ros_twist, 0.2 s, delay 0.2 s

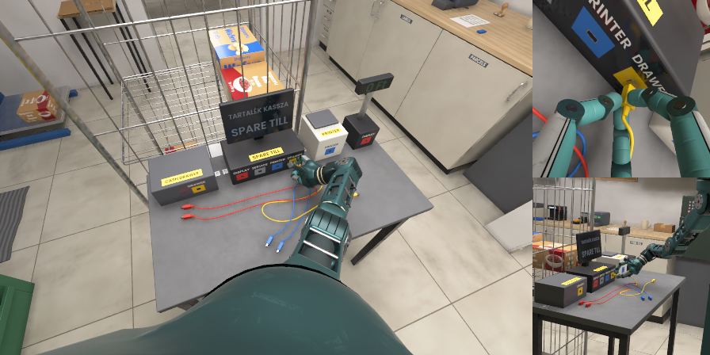R 672 -2 52, 68 42 -60, 67 -68 29, 8, tips 0 -8 152, 14 8 152, -11 6 153. Base. Head 11 54. Camera 98 11 765, 57 11 -81, 19 -98 0

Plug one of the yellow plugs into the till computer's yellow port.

twist: {linear: {x: -0.001, y: 0.004, z: 0.006}, angular: {x: 0.00, y: 0.00, z: 0.00}}
gripper: {position: 0.000}
thumb: {thumb_x: 0.000, thumb_y: 0.000, thumb_z: 0.000}
index: {index_x: 0.000, index_y: 0.000, index_z: 0.000}
middle: {middle_x: 0.000, middle_y: 0.000, middle_z: 0.000}
cmd_vel: {linear: {x: 0.000, y: 0.000}, angular: {z: 0.00}}
head: {pan: 0.00, tilt: 0.00}
